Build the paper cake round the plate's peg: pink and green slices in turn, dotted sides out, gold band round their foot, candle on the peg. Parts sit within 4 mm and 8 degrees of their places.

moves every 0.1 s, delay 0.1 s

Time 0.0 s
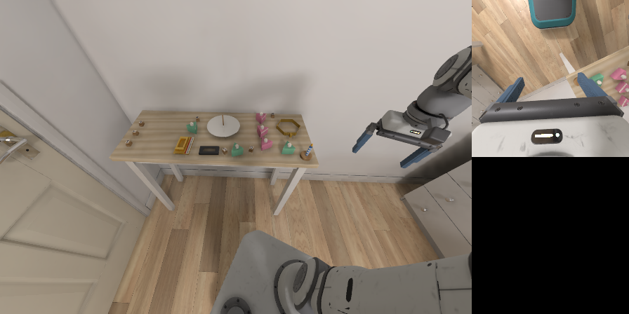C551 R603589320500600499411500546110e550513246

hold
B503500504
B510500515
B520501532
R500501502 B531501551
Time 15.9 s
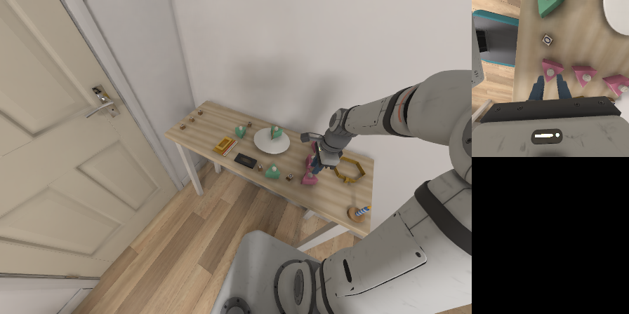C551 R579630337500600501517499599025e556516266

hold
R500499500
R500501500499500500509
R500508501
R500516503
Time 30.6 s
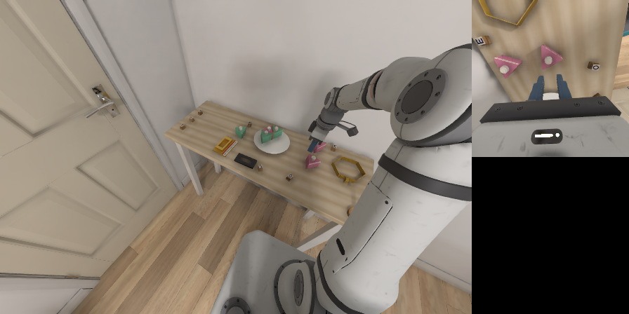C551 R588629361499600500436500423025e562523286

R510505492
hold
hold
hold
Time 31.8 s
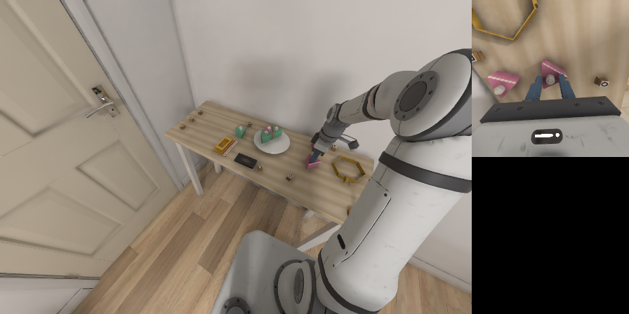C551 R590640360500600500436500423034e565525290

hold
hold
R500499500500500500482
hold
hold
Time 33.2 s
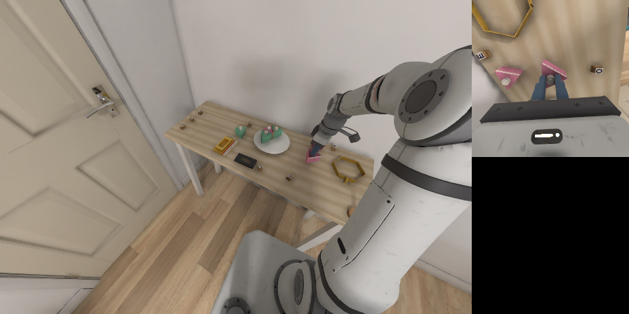C551 R585628363500600500425500433018e561523286

R460483524500520500500
R457490525500520501500
R456494525500519501500
R456497525500519501500
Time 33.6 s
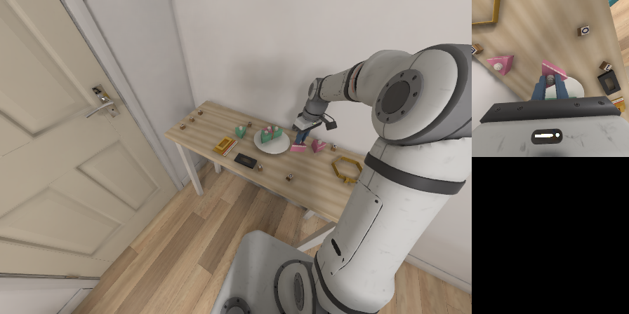C551 R568623374500600500410500457018e555524291

R456498525500520501500
R457500524500519501500
R460500523501518500500
R468500519501514500500
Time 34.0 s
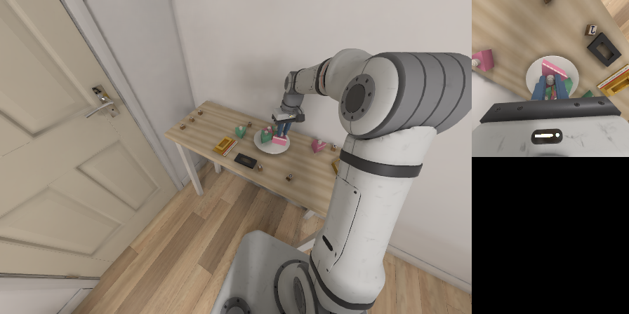C551 R550623384501600500402501483018e549528298

R477499513500510501500
R488500507500506501500
hold
hold
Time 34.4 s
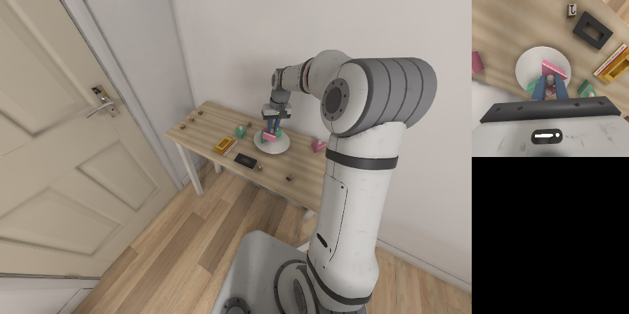C551 R544623388500600500400500493018e547530301

hold
R500499500
hold
hold
R500499500
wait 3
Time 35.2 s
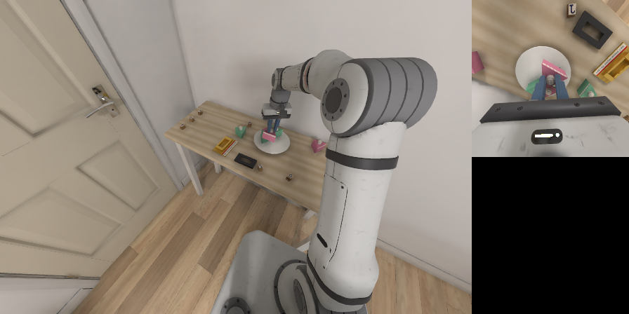C551 R544623388500600500400500493018e547530301

R501507501
R502515503
R502521504
R502520504
R502518503
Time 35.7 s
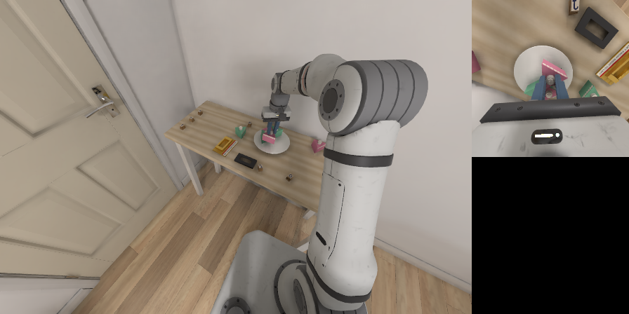C551 R545629389500600500400500492018e547533304

R502515503
R502512502
R501508501
R500504500
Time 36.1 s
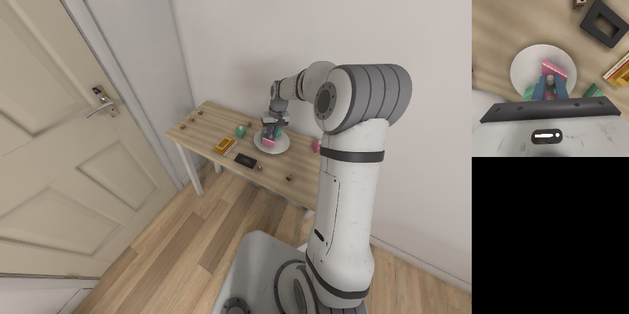C551 R545635390500600500400500492018e547534307

R500501500
hold
hold
R500500500500500500507
hold
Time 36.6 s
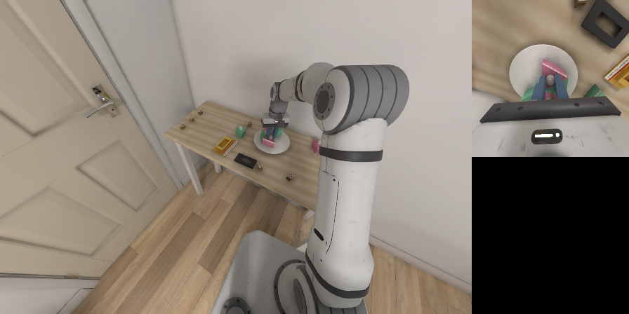C551 R545635390500600500400500492021e547535307

hold
hold
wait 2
R498489501
R494479504500501500500
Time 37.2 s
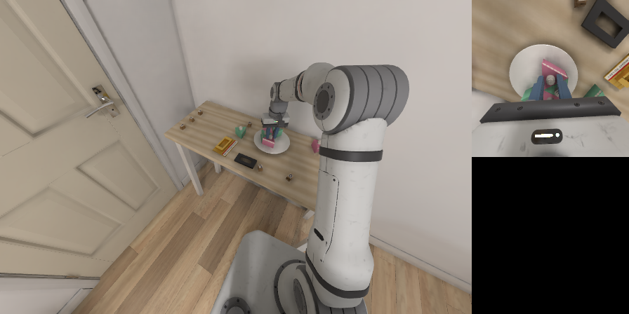C551 R545635390500600500400500492025e547534307

R481478511500504500500
R467485519500506500500
R458492525500506500500
R456496526500506501500
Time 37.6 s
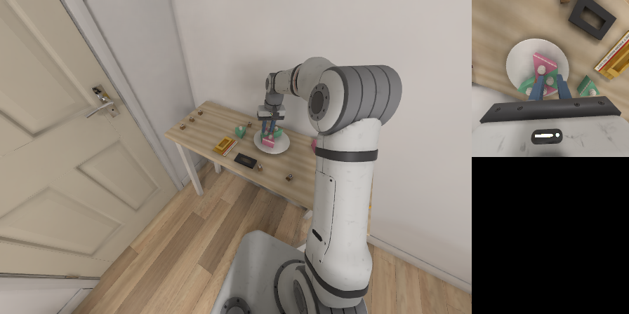C551 R536628396500600500400500498025e542537310

R457499526500507501500
R457501526500507500500
R460502523500506500500
R465504520500505500500
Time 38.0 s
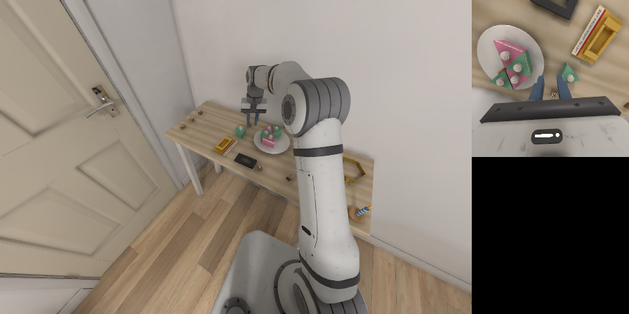C551 R516627408501600500400501509025e534548319

R474506515501504501500
R482508511501503501500
R492505505
R497502502
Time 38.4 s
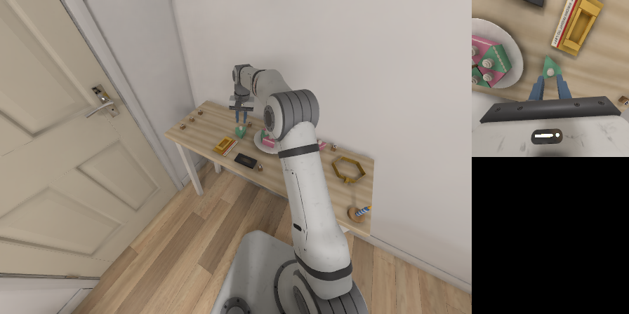C551 R509630413500600500401500513025e530554324

R500499500500500500500
hold
R500500500
hold
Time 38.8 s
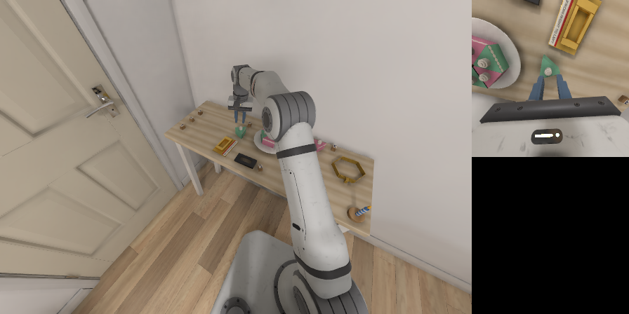C551 R508630413500600500401500513025e530555324

hold
R502508499500500500509
R504517499500499500500
R504522500
R502519500
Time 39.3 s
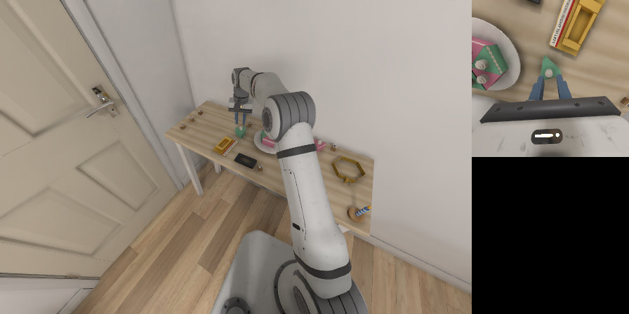C551 R509634413500600500401500513025e530555325

R501515500
R501511500
R500506500
hold
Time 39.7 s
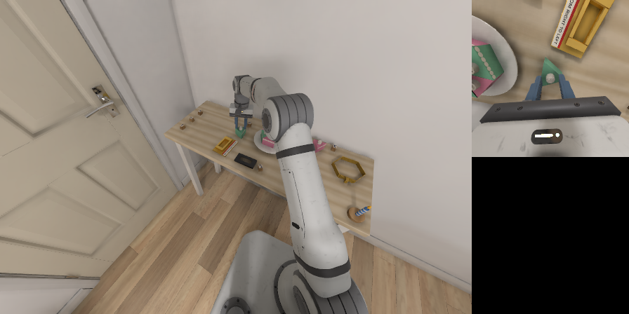C551 R510640413500600500401500513034e530557326

hold
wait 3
R500500500500500500482
hold
hold
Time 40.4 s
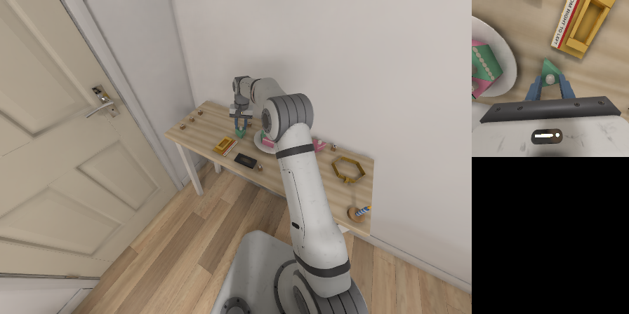C551 R510641413500600500401500513029e530557326

hold
hold
hold
R500493500
R501481500500502500500
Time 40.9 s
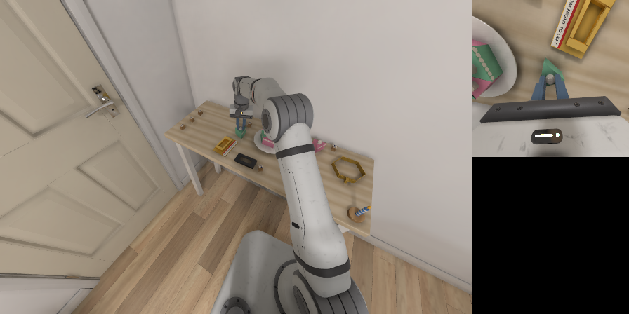C551 R510640413500600500401500513018e530557325

R504468498500505500500
R509458495500509500500
R517456491500512500500
R526460485500514500500
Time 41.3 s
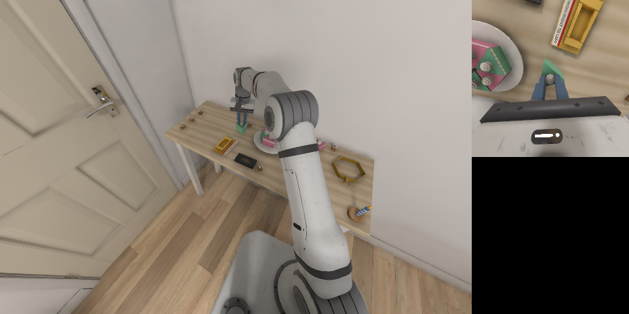C551 R512627412500600500402500521018e532550321

R535470481500514500500
R541479478500514500500
R545489476500514500500
R546495475499514500500
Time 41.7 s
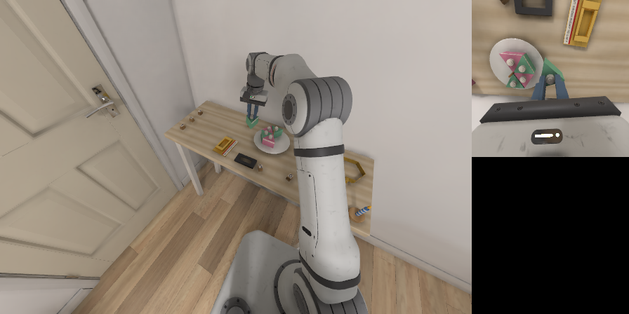C551 R527615404500600501409500541018e540538311

R546498475499513500500
R547499476500513500500
R544503477500513500500
R538509479500512500500
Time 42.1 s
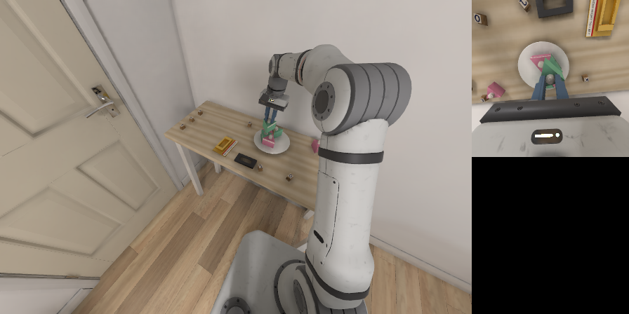C551 R546615393500600501418499558018e549531302

R527516485499510499500
R515518492499508499500
R506515497500505500500
R501508500500502500500
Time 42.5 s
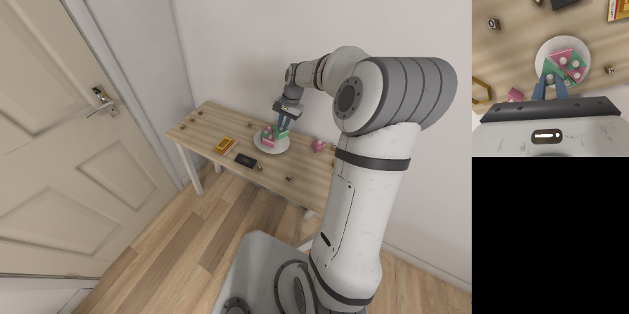C551 R556621388500600500427500568018e552530301

hold
hold
hold
R499507501
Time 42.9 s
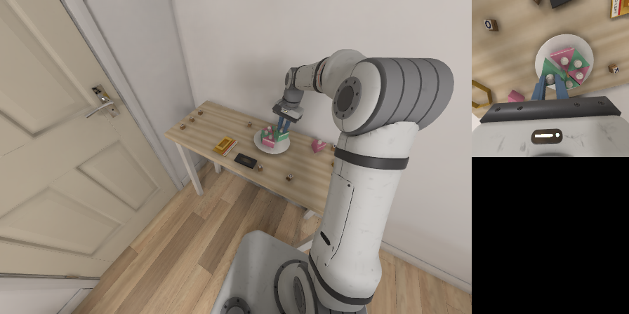C551 R556622388500600500427500569018e551530301

R498515503
R498521505
R498521505
R498519504
